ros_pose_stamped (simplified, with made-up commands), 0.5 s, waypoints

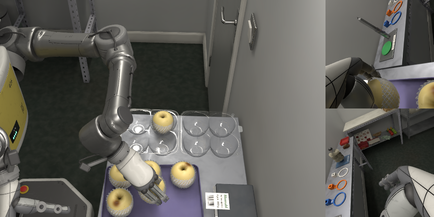R 355 -474 272, 76 -13 -64, -45 -82 -36, 104, tips 9 -10 133, 25 112 135, 7 113 135, -11 113 131. L 561 -259 109, 33 23 -91, -66 75 -5, 72, tips 11 -6 134, 26 -93 136, 7 -95 136, -12 -47 60. Base. Camera 579 -837 1023, 2 70 -71, 100 -2 0
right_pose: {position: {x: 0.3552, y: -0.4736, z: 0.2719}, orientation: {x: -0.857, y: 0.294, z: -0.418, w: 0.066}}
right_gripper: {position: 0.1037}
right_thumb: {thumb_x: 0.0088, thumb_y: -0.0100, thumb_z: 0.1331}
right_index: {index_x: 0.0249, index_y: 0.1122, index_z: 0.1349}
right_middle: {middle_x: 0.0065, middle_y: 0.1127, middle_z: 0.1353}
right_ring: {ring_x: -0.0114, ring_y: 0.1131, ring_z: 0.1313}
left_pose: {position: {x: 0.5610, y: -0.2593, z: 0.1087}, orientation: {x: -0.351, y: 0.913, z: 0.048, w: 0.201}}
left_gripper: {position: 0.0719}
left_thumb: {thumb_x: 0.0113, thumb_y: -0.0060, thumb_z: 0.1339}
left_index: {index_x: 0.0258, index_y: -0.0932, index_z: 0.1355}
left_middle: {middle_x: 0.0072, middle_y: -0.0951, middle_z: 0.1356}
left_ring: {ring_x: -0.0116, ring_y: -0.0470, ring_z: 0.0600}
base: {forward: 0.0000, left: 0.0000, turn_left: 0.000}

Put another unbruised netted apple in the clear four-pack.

right_pose: {position: {x: 0.3556, y: -0.4727, z: 0.2722}, orientation: {x: -0.857, y: 0.294, z: -0.418, w: 0.065}}
left_pose: {position: {x: 0.5771, y: -0.1503, z: 0.1438}, orientation: {x: -0.351, y: 0.914, z: 0.048, w: 0.199}}
left_gripper: {position: 0.0572}
left_thumb: {thumb_x: 0.0122, thumb_y: -0.0276, thumb_z: 0.1327}
left_index: {index_x: 0.0247, index_y: -0.0841, index_z: 0.1353}
left_middle: {middle_x: 0.0070, middle_y: -0.0840, middle_z: 0.1344}
base: {forward: 0.0000, left: 0.0001, turn_left: 0.000}
